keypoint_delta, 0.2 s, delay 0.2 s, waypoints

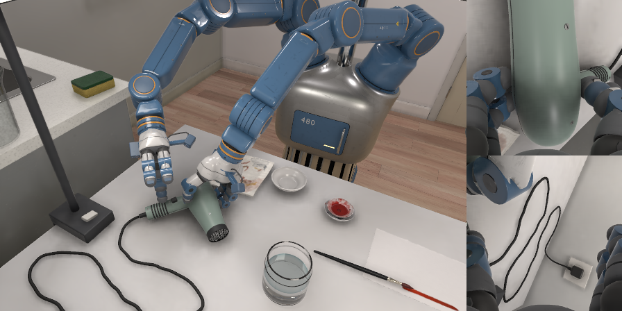R -138 460 481, 23 52 -82, 14 -85 -50, 115, tips 0 -72 116, 15 70 117, -15 70 117. L -50 536 528, -44 88 -18, -78 -47 -41, 61, tips 0 45 116, 15 -38 117, -16 -40 117. Camera 583, 1 62 79, 100 -2 0

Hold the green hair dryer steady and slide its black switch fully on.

R513508504t500499500 L498500500514509506491494494t500479495i500517495m500517496
